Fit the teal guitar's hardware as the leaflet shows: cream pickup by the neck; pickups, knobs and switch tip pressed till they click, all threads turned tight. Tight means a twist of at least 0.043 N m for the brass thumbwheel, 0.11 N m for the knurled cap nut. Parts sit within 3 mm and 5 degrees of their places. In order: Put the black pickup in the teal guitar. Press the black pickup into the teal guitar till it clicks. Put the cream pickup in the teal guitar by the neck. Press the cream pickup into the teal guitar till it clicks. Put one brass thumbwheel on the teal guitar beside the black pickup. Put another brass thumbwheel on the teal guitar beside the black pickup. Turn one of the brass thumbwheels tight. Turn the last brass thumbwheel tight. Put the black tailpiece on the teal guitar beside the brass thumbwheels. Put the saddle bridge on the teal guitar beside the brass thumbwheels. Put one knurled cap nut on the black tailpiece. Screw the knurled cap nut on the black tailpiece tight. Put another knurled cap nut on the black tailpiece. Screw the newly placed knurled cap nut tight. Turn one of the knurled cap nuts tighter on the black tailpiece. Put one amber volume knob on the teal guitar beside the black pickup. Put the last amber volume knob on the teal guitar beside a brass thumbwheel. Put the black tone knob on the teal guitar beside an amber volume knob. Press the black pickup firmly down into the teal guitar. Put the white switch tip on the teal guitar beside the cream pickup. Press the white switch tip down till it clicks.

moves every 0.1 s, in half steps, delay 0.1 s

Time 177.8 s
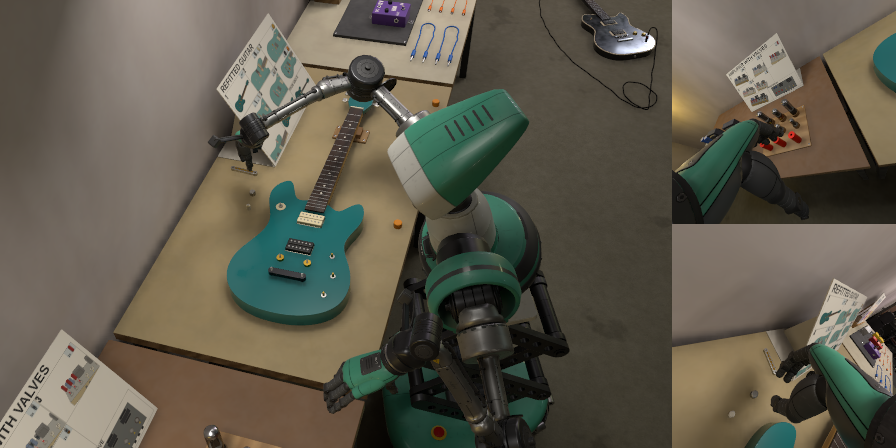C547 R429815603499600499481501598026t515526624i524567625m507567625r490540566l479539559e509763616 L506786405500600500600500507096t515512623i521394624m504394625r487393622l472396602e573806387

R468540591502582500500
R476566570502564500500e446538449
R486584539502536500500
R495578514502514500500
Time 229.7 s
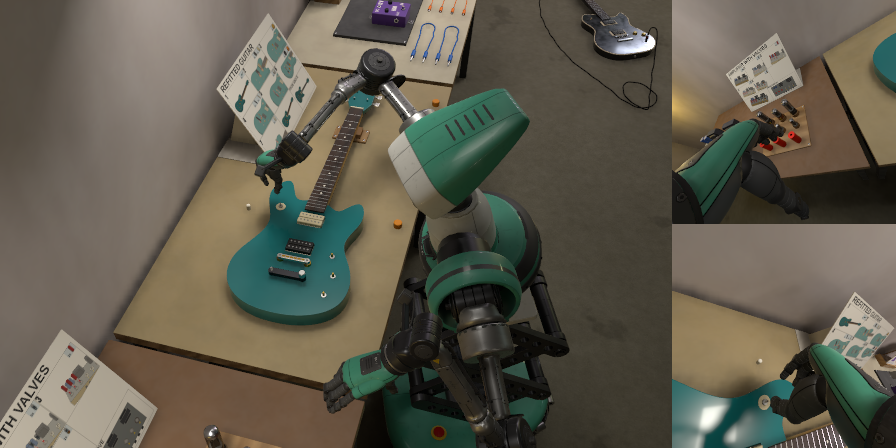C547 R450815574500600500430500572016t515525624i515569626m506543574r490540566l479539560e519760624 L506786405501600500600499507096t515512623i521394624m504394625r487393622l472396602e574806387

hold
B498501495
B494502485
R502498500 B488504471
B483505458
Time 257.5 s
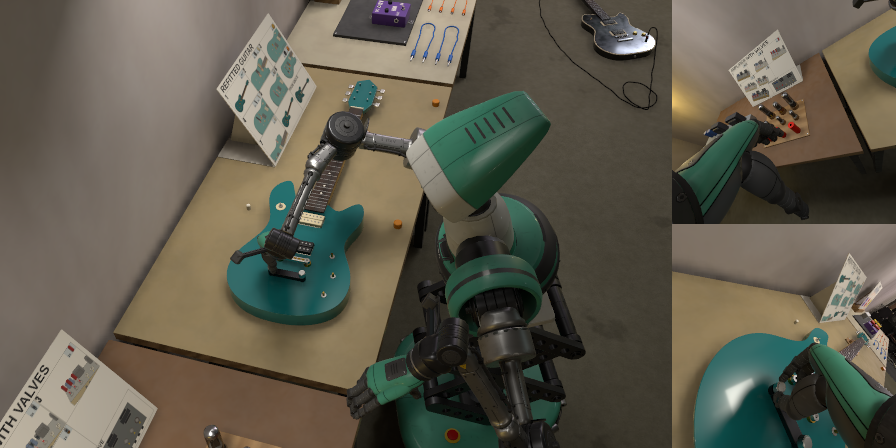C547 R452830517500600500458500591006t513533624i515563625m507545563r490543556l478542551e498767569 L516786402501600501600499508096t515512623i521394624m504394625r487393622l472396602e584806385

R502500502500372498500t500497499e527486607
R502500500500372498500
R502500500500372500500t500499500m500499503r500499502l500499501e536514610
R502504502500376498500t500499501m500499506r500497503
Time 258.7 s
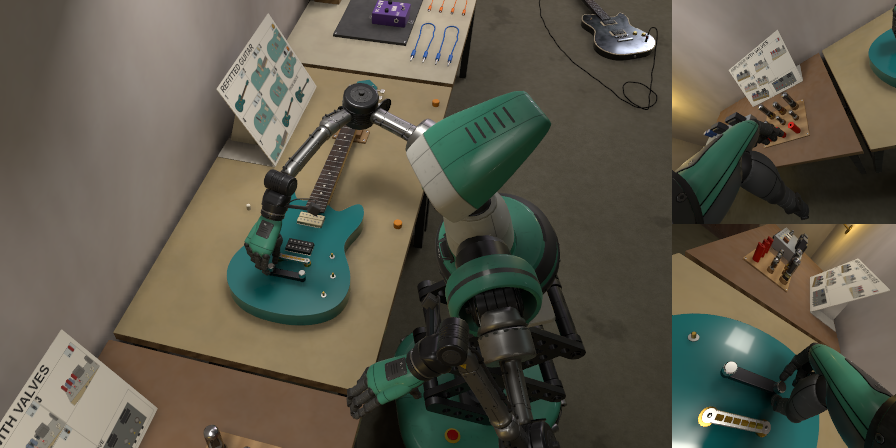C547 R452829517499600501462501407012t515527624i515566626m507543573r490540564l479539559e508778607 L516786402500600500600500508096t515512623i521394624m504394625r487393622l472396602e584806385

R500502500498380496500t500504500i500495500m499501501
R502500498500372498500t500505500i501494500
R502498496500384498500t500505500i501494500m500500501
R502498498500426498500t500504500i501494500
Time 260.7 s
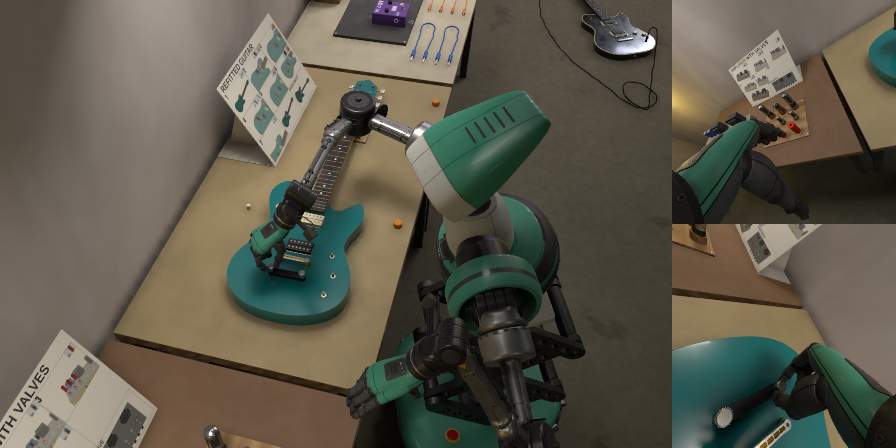C547 R452830518501600500403501477004t515533624i516559625m507545564r490542557l478541551e504780602 L516786402501600500600499508096t515512623i521394624m504394625r487393622l472396602e584806385

R502494496500618504500e460472404
R502494496500618504500
R502494496502618504500e474472391
R500494496502618502500e486450386
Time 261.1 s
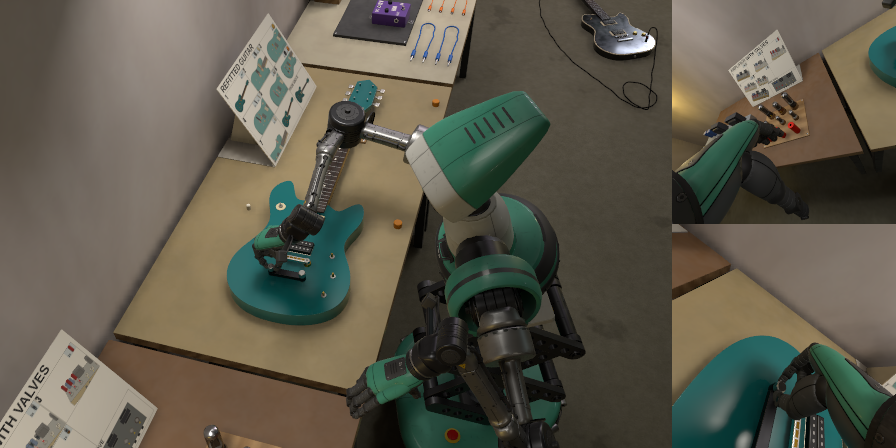C547 R452830518501600499411501545004t515533624i516559625m507545563r490542556l478541551e499777588 L516786402501600500600499508096t515512623i521394624m504394625r487393622l472396602e584806385

R500492498502618502500e498434383
R500490498502594504500e504450406
R498490498502552504500e506472450
hold
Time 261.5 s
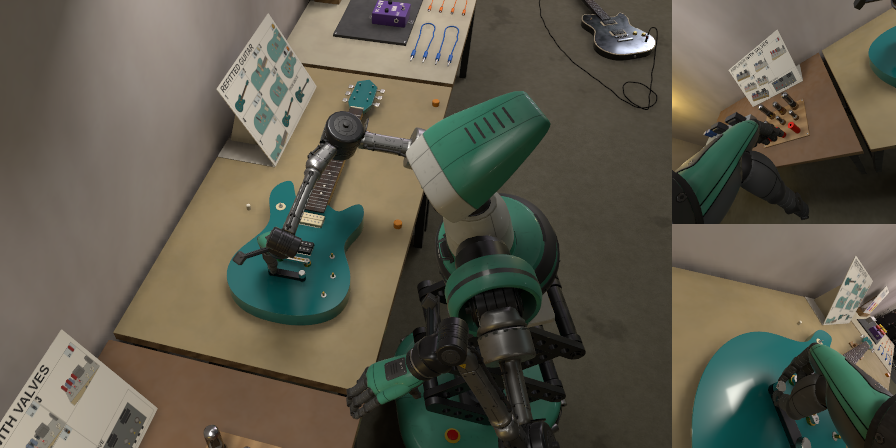C547 R452830517501600500466500594004t515534624i516560625m507545563r490542556l478541551e497768568 L516786402501600500600499508096t515512623i521394624m504394625r487393622l472396602e584806385

hold
hold
Rt502507498i501490497
R500492498500498502500t501502499i501497499
R500492498500494502500t500499500i500501500
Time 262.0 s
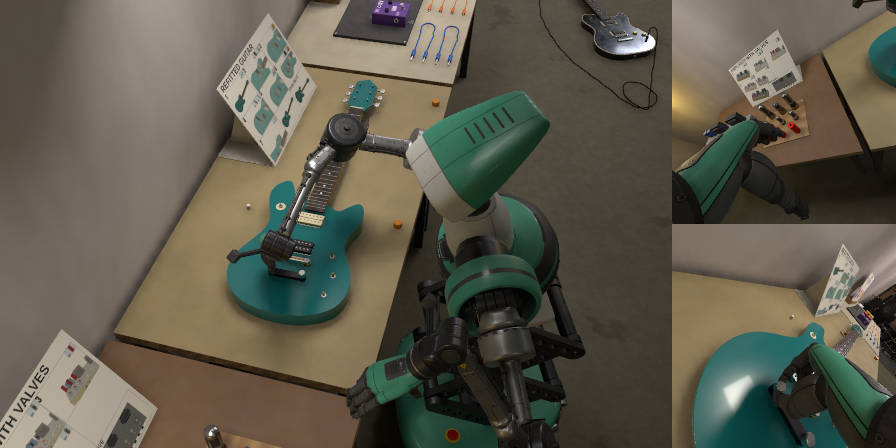C547 R452830517501600500473500596004t515534624i515560626m507545563r490542556l478541551e497767566 L516786402501600500600499508096t515512623i521394624m504394625r487393622l472396602e584806385

R498492500500484502500t500499500i500501500
R498496500500444500500t500498500i500501499
R500500502500402498500t500497500i500501499e513474575
R502500502500378498500t500496500i500503500
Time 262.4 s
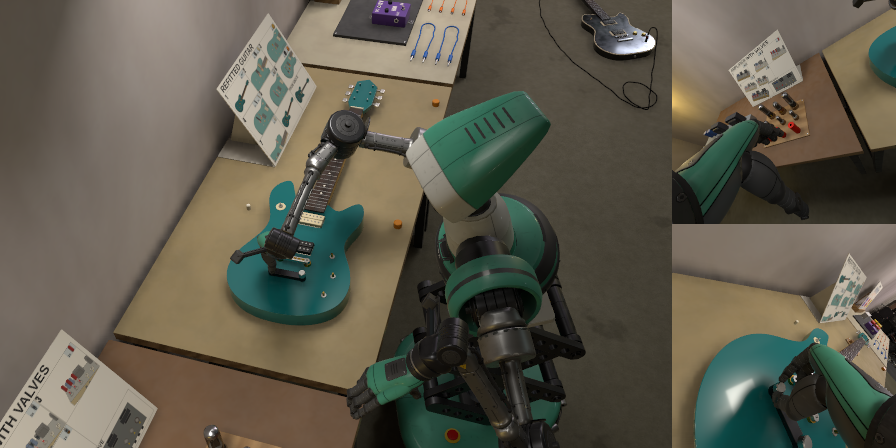C547 R452829517500600500449500586008t515532624i516563625m507545563r490542556l478541551e499764573 L516786402501600501600499508096t515512623i521394624m504394625r487393622l472396602e584806385

R502500502500374498500t500498500i499503500m500500501
R500500500500372498500t500498500m500501504r500498503l501498503e532502613
R500502500500372498500m500500505r500498506l500498505
R502502502500378500500m500497506r500499505l500499504e537522598
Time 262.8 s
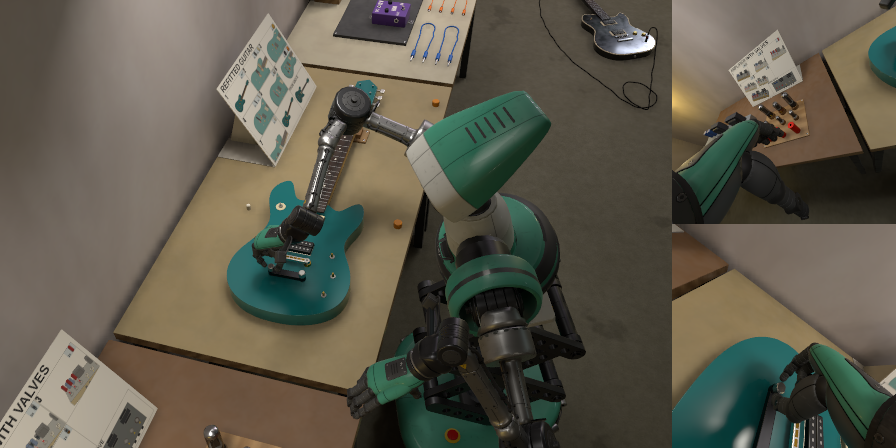C547 R452829517501600501401501516012t515528624i515566625m507545566r490541558l479540553e505764594 L516786402500600501600499508096t515512623i521394624m504394625r487393622l472396602e584806385

R502502502498384500500t500499501m499499506r500500503l500500502
R500500502498394498500m499500505r500500502l500500502
R498502502498402498500r500499503
R500502500498406498500m500500502r500500502
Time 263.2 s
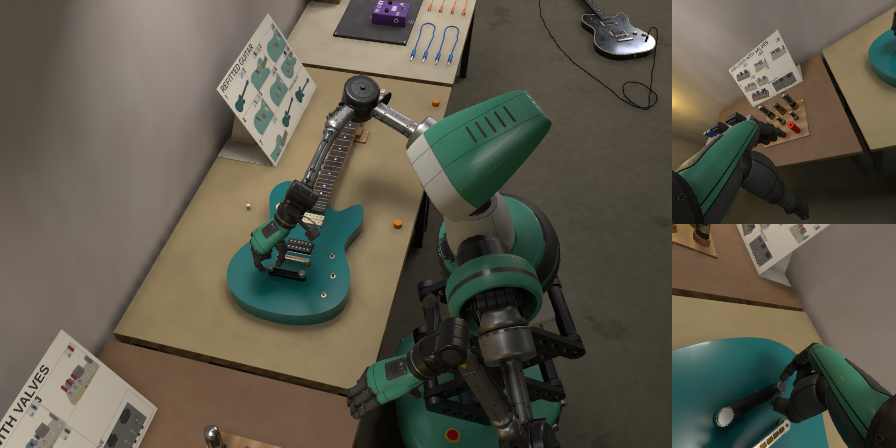C547 R452829517500600501418501442013t515527625i515566625m506544572r490540563l478539557e510770607 L516786402500600500600500508096t515512623i521394624m504394625r487393622l472396602e584806385

R500502500498408498500r500500502l501500502
R500502500498410498500m500500501e482574494
R500502498498406496500r500500501e472588475
R502504500500396496500r500500501l500500501
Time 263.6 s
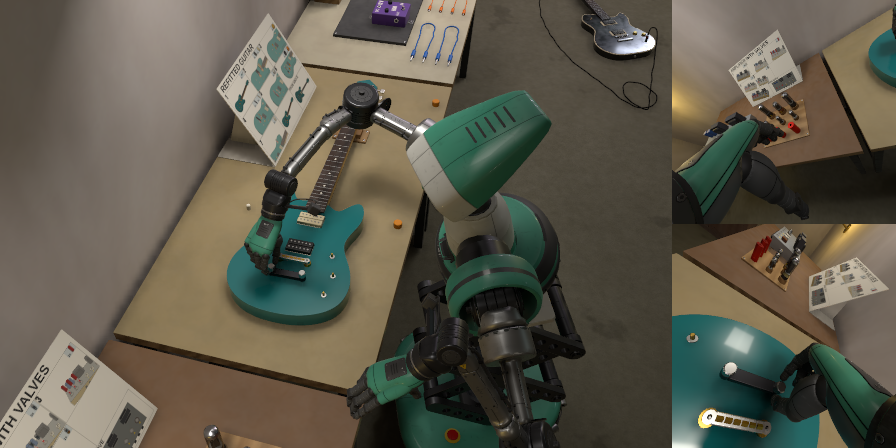C547 R452829517499600501461500408013t515527625i515566625m506543574r490540565l479539558e508778607 L516786402500600500600500508096t515512623i521394624m504394625r487393622l472396602e584806385

R500500500500384496500t500504500i500498500
R502500498500376498500t500506500i501495500
R502500498500380496500t500506500
R502498498500418498500t500506500i500495500
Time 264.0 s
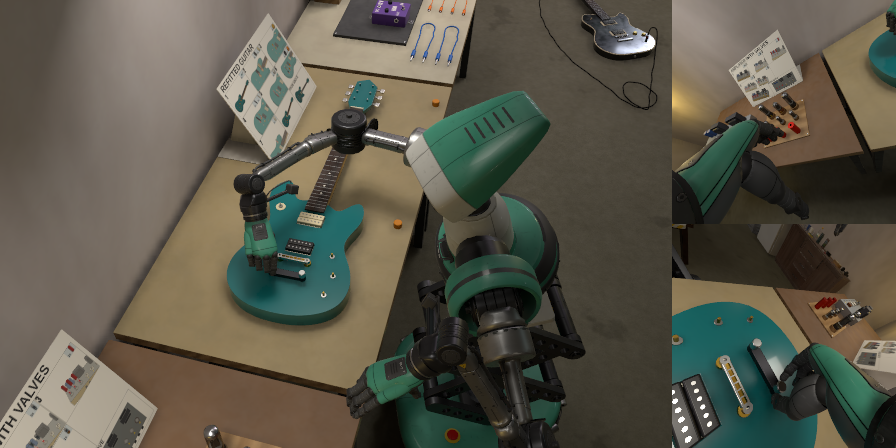C547 R452829517499600500546500411007t515531625i515563625m506543574r490540566l479539559e498789589 L516786402500600500600500508096t515512623i521394624m504394625r487393622l472396602e584806385

R502498498500462498500t500500499i500495500
R502500500502488498500t499506498i500497499
R502500502502502498500t499510497i501492497m500500498r500501498l500500498e500492498
R502500502502542500500t500515495i502488495m500500497r500500497l501500497e512494545
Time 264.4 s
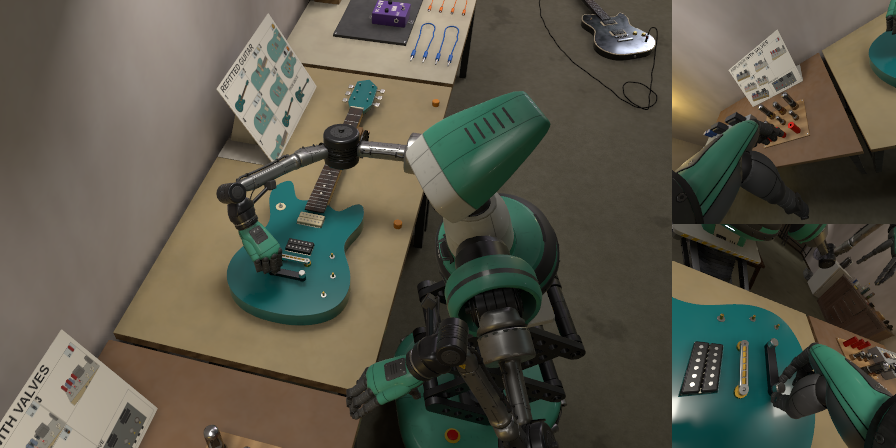C547 R451829517500600499568499427007t516531625i515562626m506544574r490540566l479539559e497789583 L516786402501600500600499508096t515512623i521394624m504394625r487393622l472396602e584806385

R502500502502586502500i502487496m500500497r500500497
R502500502500612502500t500515496m500500497r500500497l501501498
R502498500500616502500m500500497r500500497l500500498e546484596
R502498500498614502500t503513496m500500497r500500497l500500498
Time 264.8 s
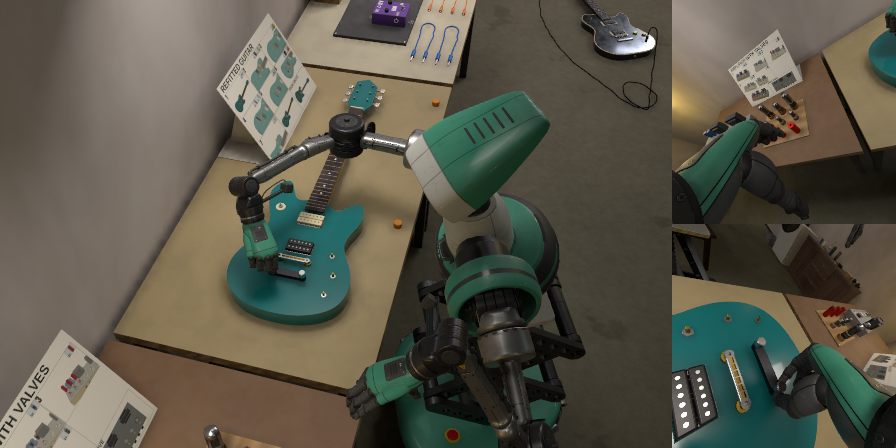C547 R451830517500600501518501402003t514534624i516560625m506544570r490540562l479540556e503788600 L516786402501600500600499508096t515512623i521394624m504394625r487393622l472396602e584806385

R502498500498610502500t504512496m500500497r500500497l500500498
R500498500498606502500t504513496m500500497r500500497l500501498e527460537
R500496498498602502500
R502496498498602504500m500500497r500501498l500501498e502474498
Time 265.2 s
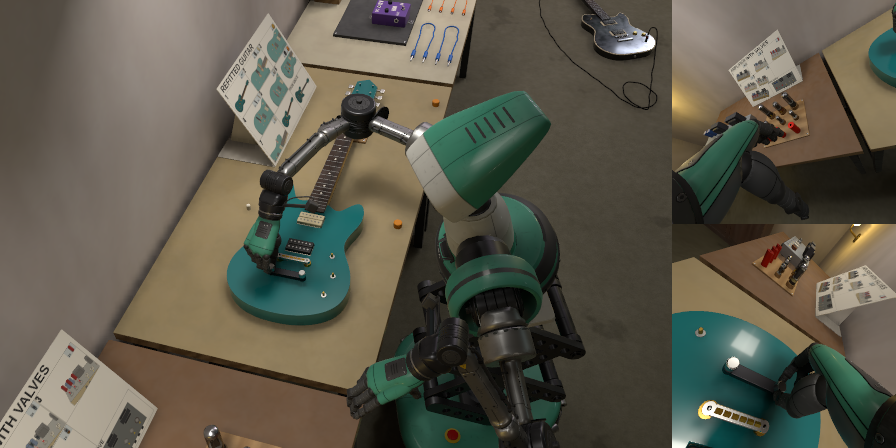C547 R452830517501600501454501411003t514534624i516560625m506544567r491540559l479540553e508783608 L516786402501600500600499508096t515512623i521394624m504394625r487393622l472396602e584806385

R502496498498606504500
R500496496500612504500
R500494496500616502500t504512496m500501498r499501499l500501499
R500494496500618504500
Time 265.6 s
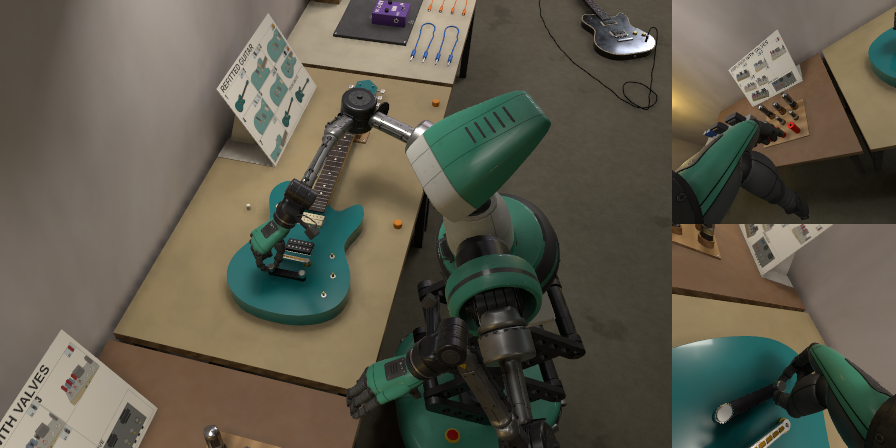C547 R452830518501600500404501473003t513534624i516560625m506544564r491541557l478541552e505778602 L516786402501600500600499508096t515512623i521394624m504394625r487393622l472396602e584806385

R500494496500618504500t508513496r499501499e460480406
R500494496500618504500t511513496r500502499e463478394
R501492492500618504500t514514497e470474387
R499494492500620502500e482458384
